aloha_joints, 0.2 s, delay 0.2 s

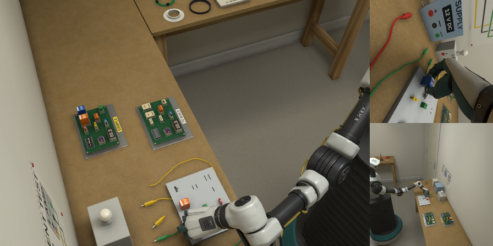R joints 53 -14 51 -49 -72 11, 682 -208 42, -10 -53 -85, 98 -18 0, 23, tips 15 27 125, 24 64 126, 7 65 125, -10 40 65, -21 39 58. Torso joints 278. Base. Camera 953 172 1140, -33 -51 -80, -84 55 -1
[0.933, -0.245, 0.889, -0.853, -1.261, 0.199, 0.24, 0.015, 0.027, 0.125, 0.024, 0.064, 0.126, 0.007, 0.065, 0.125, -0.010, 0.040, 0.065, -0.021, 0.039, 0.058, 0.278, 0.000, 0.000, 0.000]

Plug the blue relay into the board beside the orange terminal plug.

[0.937, -0.248, 0.910, -0.850, -1.280, 0.181, 0.07, 0.019, 0.064, 0.109, 0.021, 0.044, 0.118, 0.005, 0.047, 0.117, -0.010, 0.040, 0.061, -0.021, 0.040, 0.054, 0.278, 0.000, 0.000, 0.000]
